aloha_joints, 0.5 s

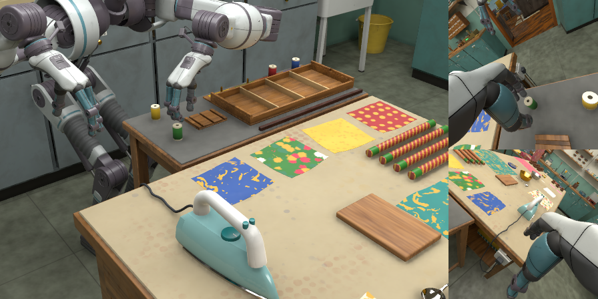R joints 29 82 39 112 83 -86 17, 603 -574 188, 0 0 -100, 100 0 0, 119, tips 21 -14 152, 30 130 154, 6 130 155. L joints 121 15 -74 99 89 -69 -2, 644 -231 85, -1 0 -100, -8 100 0, 46, tips 21 -25 153, 30 -91 155, 5 -91 155. Torso joints 274. Base. Camera 1597 -1317 808, -51 69 -51, 80 60 0
[2.120, 0.265, -1.285, 1.731, 1.559, -1.202, -0.038, 0.38, 0.021, -0.025, 0.153, 0.030, -0.091, 0.155, 0.005, -0.091, 0.155, 0.502, 1.439, 0.677, 1.950, 1.443, -1.508, 0.295, 1.00, 0.021, -0.014, 0.152, 0.030, 0.130, 0.154, 0.006, 0.130, 0.155, 0.274, 0.000, 0.000, 0.000]

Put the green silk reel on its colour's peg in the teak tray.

[2.123, 0.228, -1.311, 1.721, 1.535, -1.174, -0.010, 0.38, 0.021, -0.025, 0.153, 0.030, -0.090, 0.155, 0.005, -0.091, 0.155, 0.502, 1.438, 0.678, 1.949, 1.443, -1.508, 0.294, 1.00, 0.021, -0.014, 0.152, 0.030, 0.130, 0.154, 0.006, 0.130, 0.155, 0.274, 0.000, 0.000, 0.000]
